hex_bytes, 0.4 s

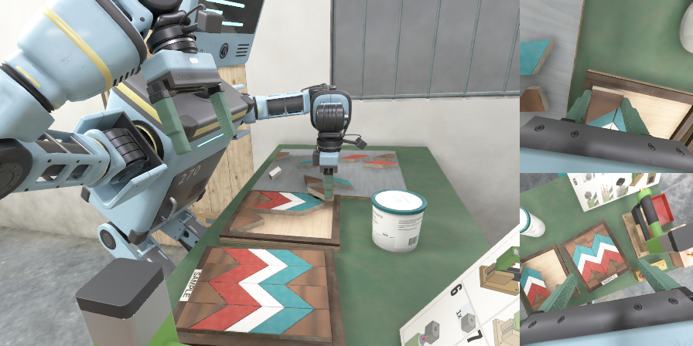R -87 113 453, 26 94 -21, -43 -8 -90, 110. L 172 381 814, -1 100 0, -24 0 -97, 53. Base. Camera 444, -3 36 93, 100 7 0

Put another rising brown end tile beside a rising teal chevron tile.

8008008008008008000007E880385180080081D8CE800800800
